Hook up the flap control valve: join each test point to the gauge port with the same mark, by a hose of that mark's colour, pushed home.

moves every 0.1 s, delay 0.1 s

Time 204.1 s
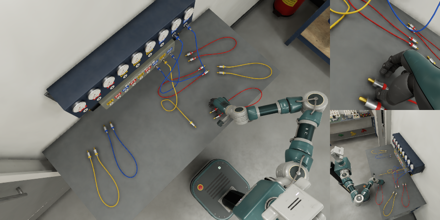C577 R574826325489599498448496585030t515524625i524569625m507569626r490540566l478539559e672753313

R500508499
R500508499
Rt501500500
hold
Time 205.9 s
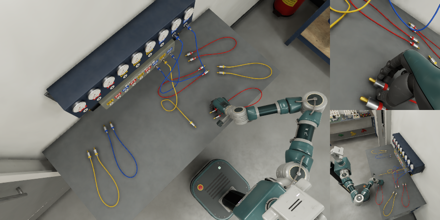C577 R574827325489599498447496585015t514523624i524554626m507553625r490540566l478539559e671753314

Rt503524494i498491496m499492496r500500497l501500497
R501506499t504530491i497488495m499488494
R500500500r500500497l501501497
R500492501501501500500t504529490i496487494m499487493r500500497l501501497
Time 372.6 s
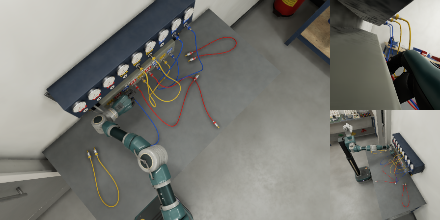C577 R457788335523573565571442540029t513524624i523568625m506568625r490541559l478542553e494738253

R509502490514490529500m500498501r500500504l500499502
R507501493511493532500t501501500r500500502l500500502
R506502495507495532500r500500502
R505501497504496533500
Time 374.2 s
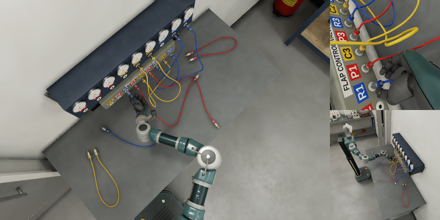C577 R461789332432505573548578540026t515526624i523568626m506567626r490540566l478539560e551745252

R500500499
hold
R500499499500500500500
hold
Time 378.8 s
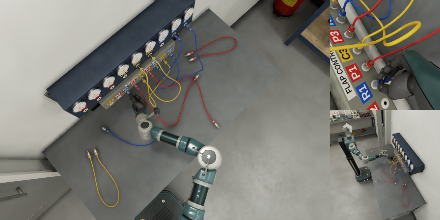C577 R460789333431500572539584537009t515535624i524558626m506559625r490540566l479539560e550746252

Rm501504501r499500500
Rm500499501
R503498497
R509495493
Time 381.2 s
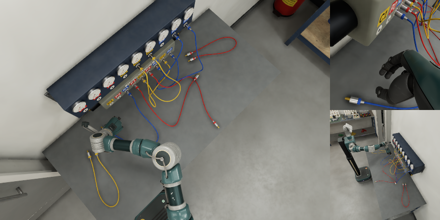C577 R430804298478597511561505579024t515527624i524566626m506566625r490540566l479539560e503730254

R477526488500494490500
R486523492500497496500
R493516496
hold
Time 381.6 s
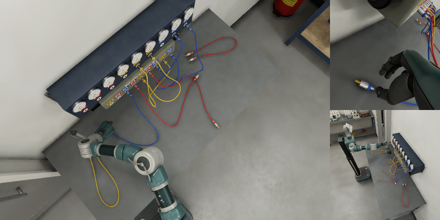C577 R421815293493599509553496585024t515527624i524566626m506566625r490540566l479539560e487737250

hold
hold
R500499498
R499501499
R495506502500499500500
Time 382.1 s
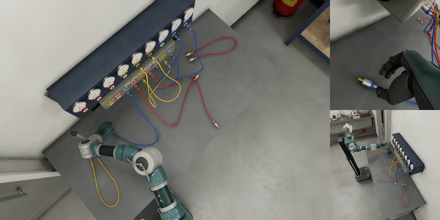C577 R421817293493599509553496585024t515527624i524566626m506566625r490540566l479539560e486738250

R491513504500498499500
R490518504501497499500
R493519502
R497517501
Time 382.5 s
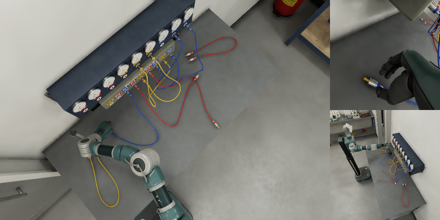C577 R418821295494599509551496586024t515527624i524566626m506566625r490540566l479539560e483742248

R499514499
R501511499
R500509499
hold
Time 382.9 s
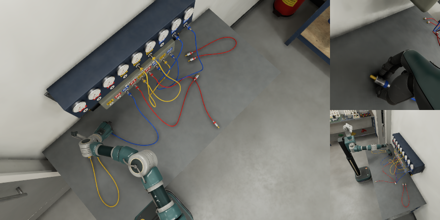C577 R417827295493599509551495586024t515527624i524566626m506566625r490540566l479539560e481746248

hold
R501507499
Rt501500501
hold
Rt501503501i500494500m500495500
Rt501504500
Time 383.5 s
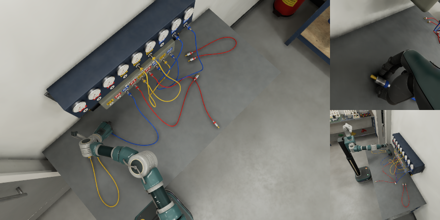C577 R417827295493599509551496586023t514528624i524566626m506566625r490540566l479539560e481746247

Rt501505500i500493500m500495500
Rt501505500i500493500m500495500
Ri500494500m500495500
Rt501506500i500493499m500495500
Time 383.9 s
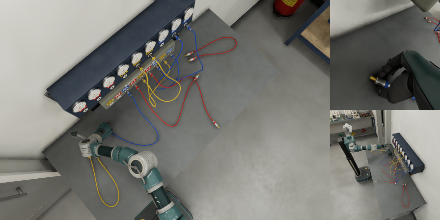C577 R416827295493599509550496586015t514529625i524559626m506560625r490540566l479539560e481746247

Rt501506498i499496498m500498499
Rt503518495i498492497m500494497r500500498l500501498
Rt504528489i497488495m499490494r500500497l500500497
Rt505531488i497487494m499489494
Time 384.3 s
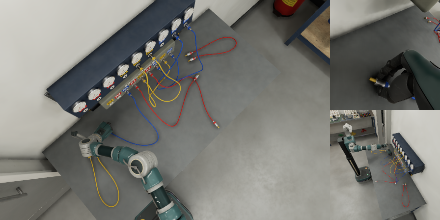C577 R416827295492599509550496586012t514529625i524555625m506557625r491540566l479539559e481746247

R503503500i497486494m499488494r500500497l501500497
R503496500r500500497
R505487497l501501498
R508477491500500500500t504529488r499500497l500500498
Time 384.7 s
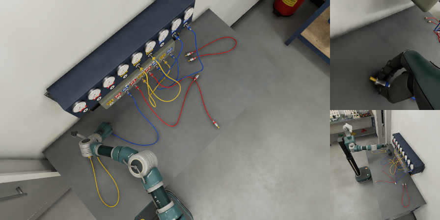C577 R417827295493599509551496586010t514531624i523556626m507557625r491540562l479539556e481746248

R514468483496502503500
R520462479490505506500r500500497l500500498
R523460479484508510500
R524461479480510513500
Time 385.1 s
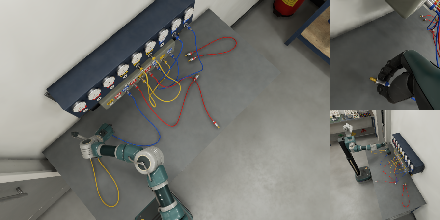C577 R422816290490599503553503585010t514532624i523556626m507557625r490540559l479539553e490737251

R524464479478511515500r500501499l500501499
R523465479478511516500e550489507
R523466478479510517500e552494505
R524465476480510517500r499501499l500501499
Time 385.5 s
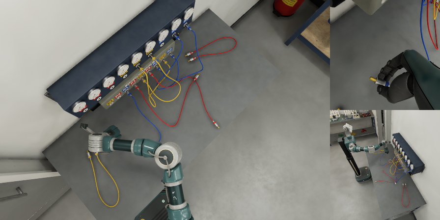C577 R430802282469593480561536571010t514532624i523556626m507557625r491541557l479540552e510731255

R524465477483509516500
R522466479487507512500
R514474485492504508500r500502499
R504485494496502503500
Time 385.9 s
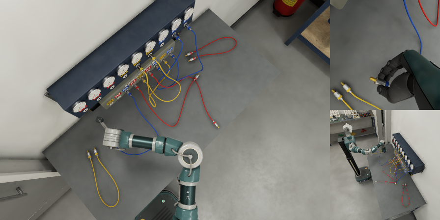C577 R439788273448578465558562553010t514532624i523556626m507557625r490541557l478541551e530730256

R497494500
hold
hold
hold
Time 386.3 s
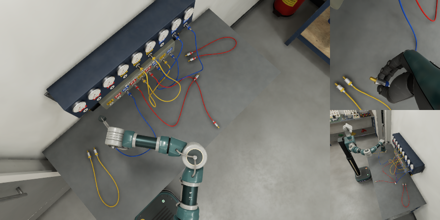C577 R439784272445575463557566549010t514532624i523556626m507557625r490543556l478541551e532730255

hold
hold
R500498499
R500494499e500494500
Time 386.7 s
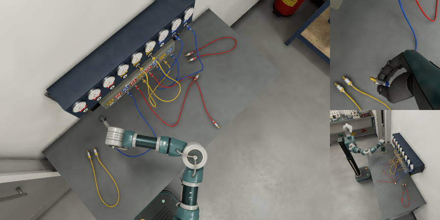C577 R439784272445575463557566549010t514532624i523556626m507557625r490543556l478541551e532730255

R500488499e500488500
R500482498e500481500
R500477498e500479500
R500471498e500476500
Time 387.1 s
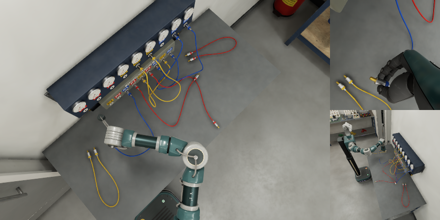C577 R439778272445575463557566549010t514532624i523556626m507557625r490543556l478541551e532725255

R500470498e500476500
R500473498e500476500
R500477499e500477500
R500477499e500478500
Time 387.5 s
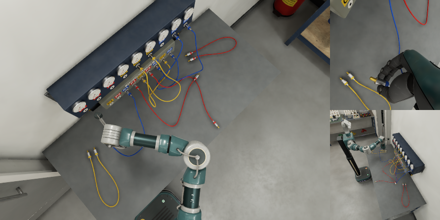C577 R440767272445575463557566549010t514532624i523556626m507557625r490543556l478541551e532716255

R500476499e500478500
R500476498e500478500
R500478498e500479500
R500480498e500481500
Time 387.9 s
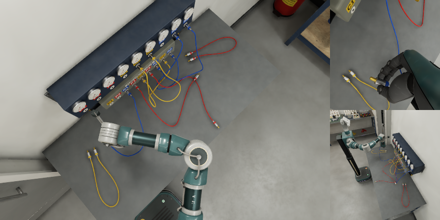C577 R440758272445575463557566549010t514532624i523556626m507557625r490543556l478541551e532706255

R500480498e500482500
R500481498e500482500
R500481498e500482501
R500479498e500480501
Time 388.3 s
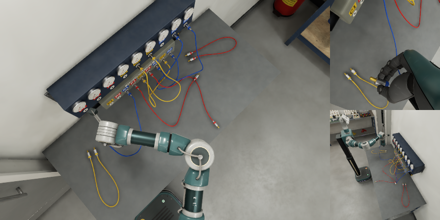C577 R440750272445575463557566549010t514532624i523556626m507557625r490543556l478541551e532698255

R500475499e500477500
R500477498e500478500
R500479498e500480500
R500483498e500482501
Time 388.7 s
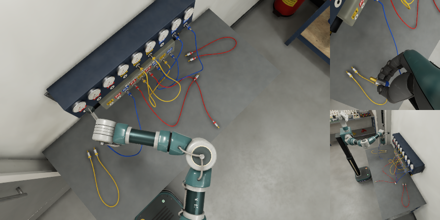C577 R439742272445575463557566549010t514532624i523556626m507557625r490543556l478541551e532690255

R500487499e500485501
Re499493501
R500498498
hold
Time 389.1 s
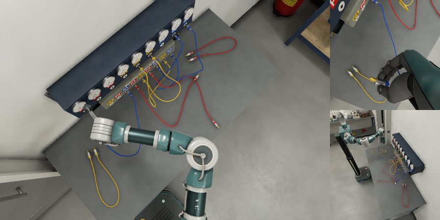C577 R439738272445575463557566549010t514532624i523556626m507557625r490543556l478541551e532683255

hold
hold
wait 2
B500498500
B500495500
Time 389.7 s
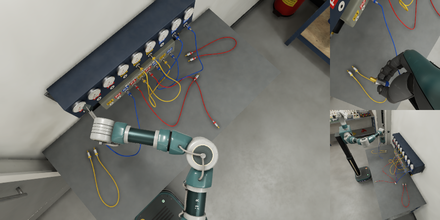C577 R439738272445575463557566549010t514532624i523556626m507557625r490543556l478541551e532684255

B500490500
B500485500
B500480500
B499476500
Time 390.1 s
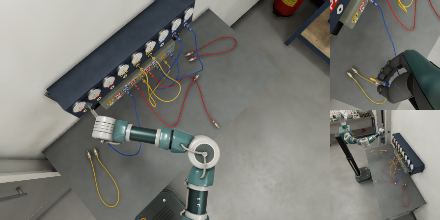C577 R441737274445575463557565550010t514532624i523556626m507557625r490543556l478541551e534684257

B499473500
B499469500
B500466500
B500462500
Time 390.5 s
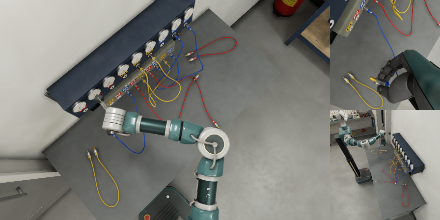C577 R450738282445575463557566549010t514532624i523556626m507557625r490543556l478541551e542684265

B500459500
B500456500
B500453500
B499451500
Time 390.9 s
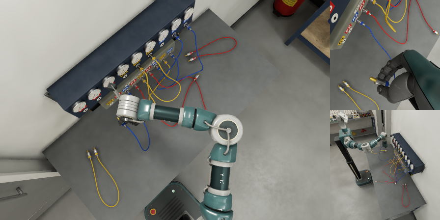C577 R461738293445575463557566549010t514532624i523556626m507557625r490543556l478541551e554684276

B499449500
B499448500
B500446500
B500445500
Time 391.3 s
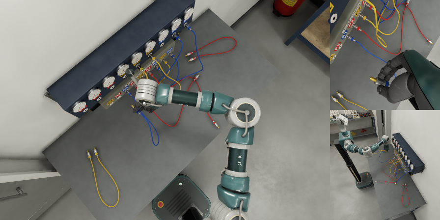C577 R476737306445575463557566549010t514532624i523556626m507557625r490543556l478541551e568684289

B500444500
B499444499
Rt504528489m498487493 B499445499
B499445500
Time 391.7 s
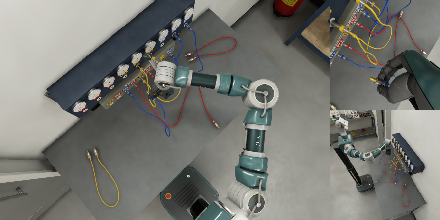C577 R492738322445575463557566549010t514532624i523556626m507557625r490543556l478541551e584684305

B500446500
B500447500
B500449500
B499451500
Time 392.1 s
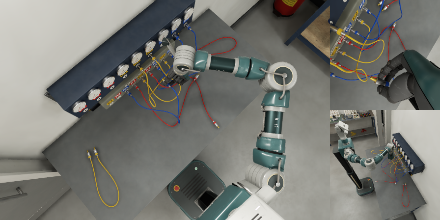C577 R508737337445575464557566549010t514532624i523556626m504557625r490543556l478541551e600684320

B499453500
B499456500
B500458500
B500461500
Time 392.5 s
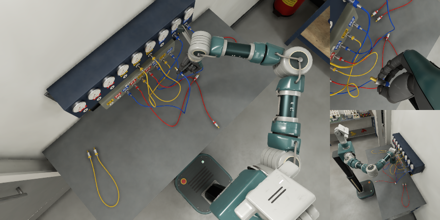C577 R522737350445575463557566549010t514532624i523556626m504557625r490543556l478541551e614684333

B500465500
B499469500
B499473500
B500476500
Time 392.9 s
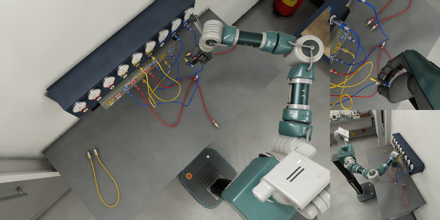C577 R532738360445575463557566549010t514532624i523556626m504557625r490543556l478541551e624684343

B500480500
B500484500
B500489500
B500494500
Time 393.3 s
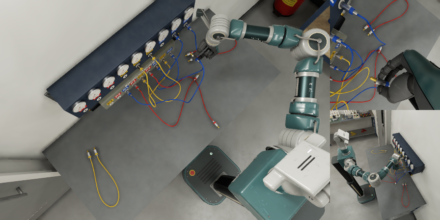C577 R538738366445575463557566549010t514532624i523556626m504557625r490543556l478541551e631684348

Rt503528489m501488494
hold
hold
hold
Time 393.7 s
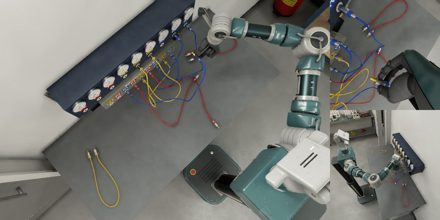C577 R539737366445575464557566549010t513532624i523556626m505557625r490543556l478541551e632684349

hold
hold
R499500497
R492503493
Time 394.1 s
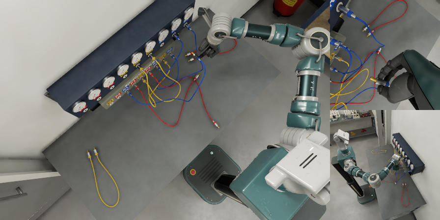C577 R540738367445575463557566549010t513532624i523556626m505557625r490543556l478541551e632684349

R483507489
R473512488
R466516490
R466518497
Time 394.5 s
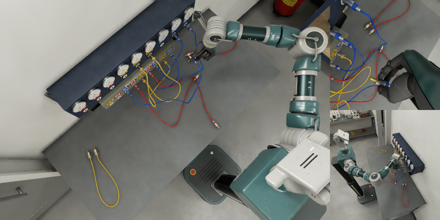C577 R534740364445575463557566549010t513532624i523556626m505557625r490543556l478541551e627684350

R470516503500500501500
R479512508
R486508508
R493503505
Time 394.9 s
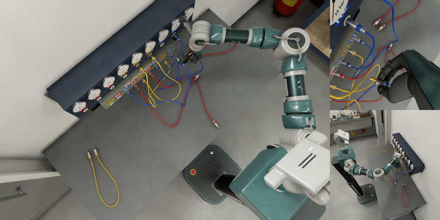C577 R522747365445575463557566549010t513532624i523556626m505557625r490543556l478541551e615687350

hold
hold
hold
hold
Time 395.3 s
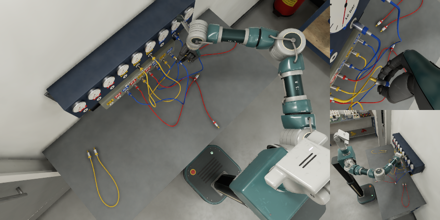C577 R520748366445575463557566549010t513532624i523556626m505557625r490543556l478541551e613688350

hold
hold
hold
hold
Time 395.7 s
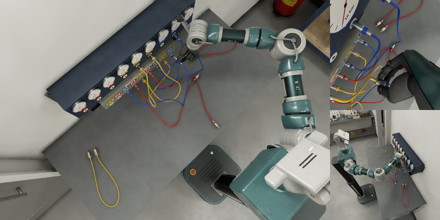C577 R520748366445575463557566549010t513532624i523556626m505557625r490543556l478541551e613688350

hold
R493500505501504499500
R486500512503508498500
R479500518503508498500
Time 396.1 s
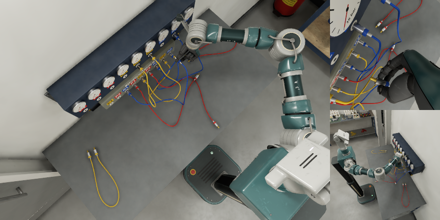C577 R518748368444575466559565548010t513532624i523556626m505557625r490543556l478541551e612688350

R477500520503506499500
R479499520502504499500
R482499518
R487499514
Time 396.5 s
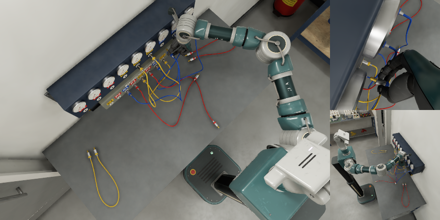C577 R510749377443578472564563545010t513532624i523556626m505557625r490543556l478541551e600688348

R491499509
R494499505
R495499503
R496499503
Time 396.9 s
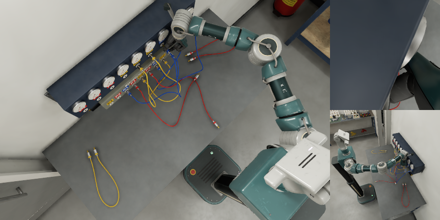C577 R506749381443578472564562545010t513532624i523556626m505557625r490543556l478541551e593690346

R496499501
hold
R499499499
hold
